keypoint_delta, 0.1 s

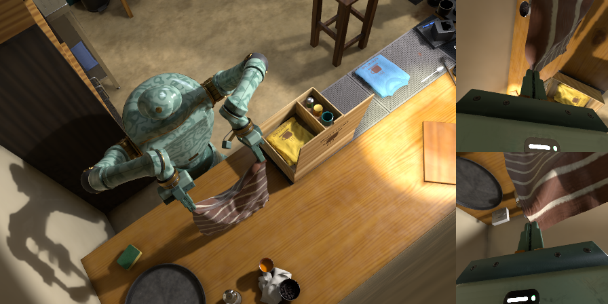R -300 1183 387, 34 84 -43, 85 -9 51, 2. L -66 1196 557, 33 84 -43, -50 55 67, 2. Base. Camera 1650, -13 89 44, 99 15 0

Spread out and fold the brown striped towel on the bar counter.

R500500500504500502496501498 L500500500502498497498503503 B500500500
